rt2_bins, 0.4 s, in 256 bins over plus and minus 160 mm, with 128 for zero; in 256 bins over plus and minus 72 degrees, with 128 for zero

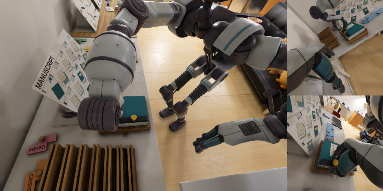R 748 188 101, 1 1 -100, -64 -77 -1, 35, tips 22 30 153, 33 86 155, 9 86 154. L 474 480 155, 0 0 -100, -92 39 0, 119, tips 22 14 152, 30 -130 154, 6 -130 154. Base. Camera 821 481 614, -37 -52 -77, -86 50 8

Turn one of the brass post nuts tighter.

0 128 129 128 127 129 184 178 128 128 128 128 128 128 128 128 128 128 128 128 128 128 128 0 128 128 128 128 128 128 128 128 128 128 128 128
